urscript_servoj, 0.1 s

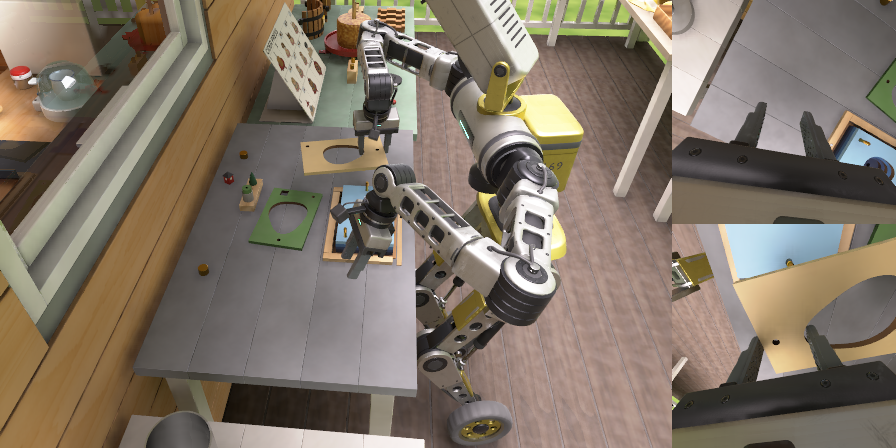R joints 98 49 -89 137 -81 102 -3, 286 -188 132, 0 -20 -98, 100 2 0, 56. L joints 106 70 -93 131 -98 87 68, 396 261 169, 37 4 -93, 11 -99 0, 45. Torso joints 364. Base. Camera 480 1007 956, -5 -74 -67, -100 9 -2
servoj([1.7140, 0.8537, -1.5534, 2.3955, -1.4209, 1.7876, -0.0498]) # right
rq_move(126) # right
servoj([1.8465, 1.2213, -1.6151, 2.2928, -1.7164, 1.5237, 1.1839]) # left
rq_move(151) # left
set_torso([0.364])
set_base([0.000, 0.000, 0.0000])

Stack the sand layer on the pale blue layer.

servoj([1.7090, 0.8025, -1.5438, 2.4026, -1.4633, 1.7810, -0.2479]) # right
rq_move(149) # right
set_base([0.000, 0.000, 0.0001])
